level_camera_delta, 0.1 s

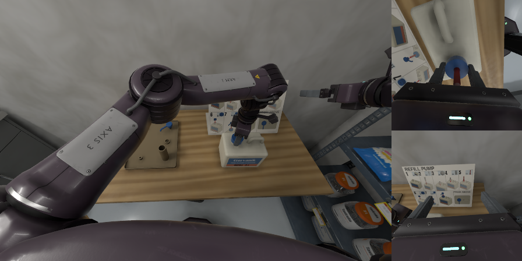R 417 271 380, -10 57 81, 99 0 12, 110. L 181 480 342, -1 100 0, -33 -1 -94, 50. Base. Camera 1512, 0 78 62, 100 0 0

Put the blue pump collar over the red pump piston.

R500500501 L501502500500550500490
